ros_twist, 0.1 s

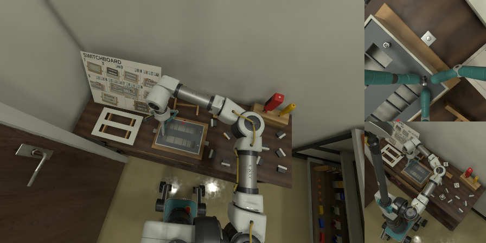R 564 125 33, 0 0 -100, 99 11 0, 21, tips 0 -16 167, 15 9 167, -15 9 168. Base. Camera 273 2 861, 36 3 -93, 9 -100 0

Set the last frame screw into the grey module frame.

twist: {linear: {x: -0.005, y: -0.005, z: 0.002}, angular: {x: 0.01, y: 0.01, z: 0.52}}
gripper: {position: 0.022}
thumb: {thumb_x: 0.000, thumb_y: 0.000, thumb_z: 0.000}
index: {index_x: 0.000, index_y: 0.000, index_z: 0.000}
middle: {middle_x: 0.000, middle_y: 0.000, middle_z: 0.000}
cmd_vel: {linear: {x: 0.000, y: 0.000}, angular: {z: 0.00}}
